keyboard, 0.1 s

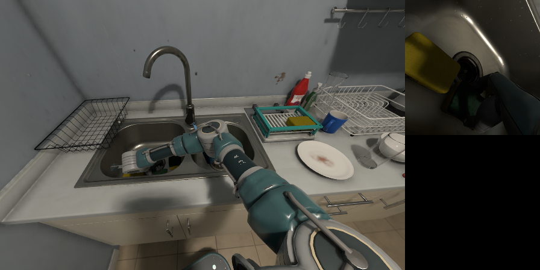R -235 633 358, 21 96 -18, -2 19 98, 41, tips 15 19 124, 24 76 125, 6 75 125, -10 40 61, -21 40 55. Base. Head -25 44. Camera 1349, 0 70 72, 100 0 0

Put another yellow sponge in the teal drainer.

> d1 r9 x17 thumb 0 1 0 index 0 -1 0 ring 0 1 -1
